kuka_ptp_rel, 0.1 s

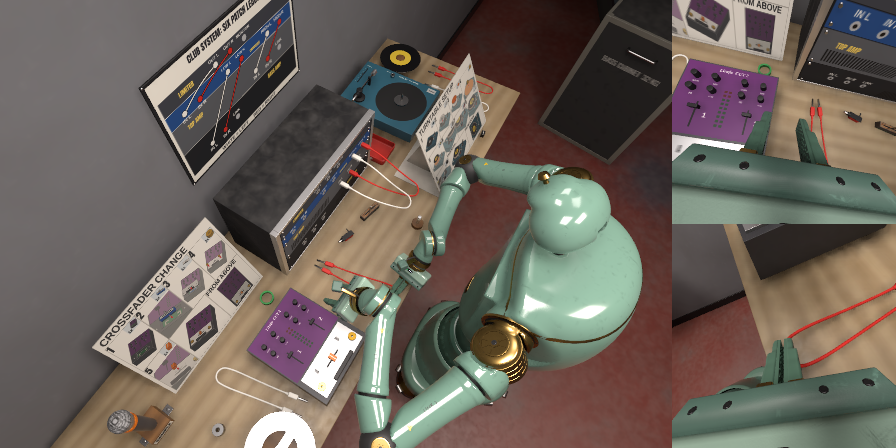R joints 64 15 -93 113 56 -60 40, 332 130 44, 13 66 -74, 98 -19 1, 3. L joints 65 69 -60 138 76 -97 95, 462 275 196, 65 -1 -76, -1 -100 0, 36. Torso joints 353. Base. Camera 264 568 1298, 25 -39 -89, -84 -54 0

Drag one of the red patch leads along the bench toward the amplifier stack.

R: PTP_REL {A1 -1.10, A2 -0.03, A3 -0.43, A4 -0.50, A5 -1.42, A6 0.57, A7 -0.18}
R: GRIP(0.0)
